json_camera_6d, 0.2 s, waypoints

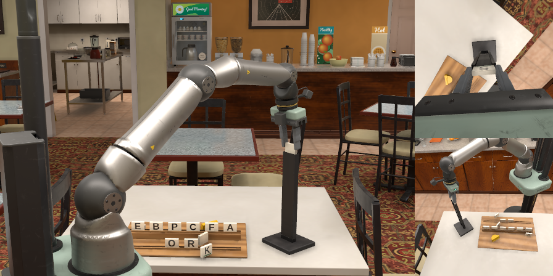R 264 20 1687, 14 94 31, 60 17 -78, 43. Base. Camera 729, -1 -98 -22
{"arm": {"position": [0.264, 0.020, 1.687], "rotation": [0.784, -0.297, 0.545, 0.605, 0.170, -0.778], "gripper": 0.043}, "base": [0.000, 0.000, 0.000]}

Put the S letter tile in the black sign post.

{"arm": {"position": [0.264, 0.027, 1.688], "rotation": [0.784, -0.297, 0.545, 0.605, 0.170, -0.778], "gripper": 0.032}, "base": [0.000, 0.000, 0.000]}
